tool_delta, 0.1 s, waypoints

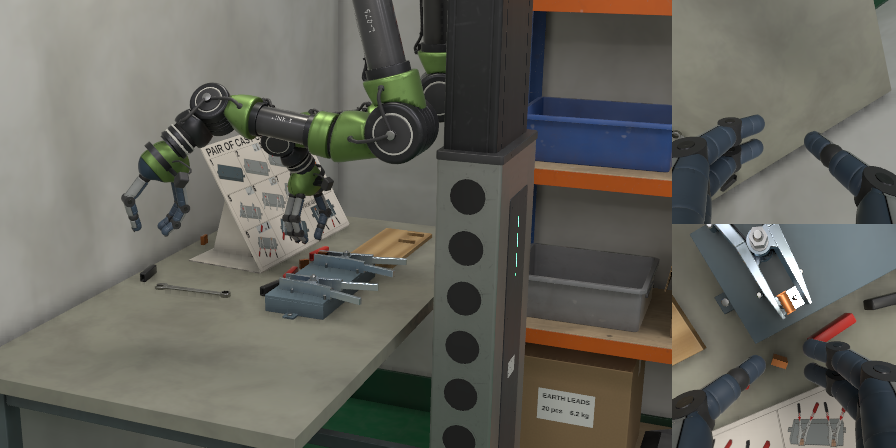R -57 665 2207, 5 99 -14, -72 -6 -70, 32, tips 0 -25 146, 12 24 147, -12 24 147. L -328 528 1818, -26 97 5, -86 -20 -47, 34, tips 0 26 146, 12 -25 147, -12 -25 147. Base. Camera 1549, 0 28 96, 100 0 0

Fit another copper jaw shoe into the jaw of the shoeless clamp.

R479497514498505513501t500499499i500500500m500500500 L499500500500500500501t500500500i500500500m500499500 B499500500
